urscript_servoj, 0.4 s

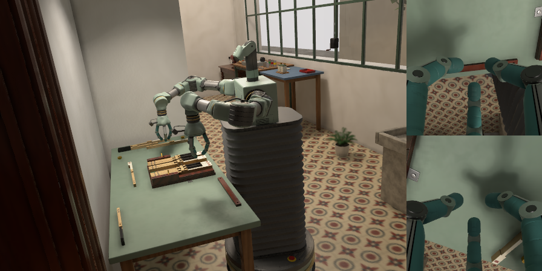R joints 98 43 -106 90 -111 91 -81, 550 -265 118, 3 4 -100, 15 -99 -3, 32, tips 0 -24 147, 21 12 147, -21 12 147. L joints 114 69 -102 126 -115 115 -40, 370 332 220, 0 0 -100, 52 -85 0, 31, tips 0 24 147, 20 -12 147, -21 -12 147. Torso joints 349. Base. Camera 396 1760 771, -4 -95 -31, -99 8 -12
servoj([1.7125, 0.7556, -1.8571, 1.5671, -1.9360, 1.5928, -1.4073]) # right
rq_move(198) # right
set_thumb([0.000, -0.024, 0.147]) # right
set_index([0.021, 0.012, 0.147]) # right
set_middle([-0.021, 0.012, 0.147]) # right
servoj([1.9914, 1.1999, -1.7723, 2.1953, -2.0052, 2.0052, -0.7012]) # left
rq_move(199) # left
set_thumb([0.000, 0.024, 0.147]) # left
set_index([0.020, -0.012, 0.147]) # left
set_middle([-0.021, -0.012, 0.147]) # left
set_torso([0.349])
set_base([0.000, 0.000, 0.0000])

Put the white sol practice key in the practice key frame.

servoj([1.7289, 0.8655, -1.9215, 1.3381, -1.8966, 1.6178, -1.7608]) # right
rq_move(199) # right
set_index([0.021, 0.012, 0.146]) # right
set_middle([-0.020, -0.012, 0.147]) # left
set_base([0.000, 0.000, -0.0002])
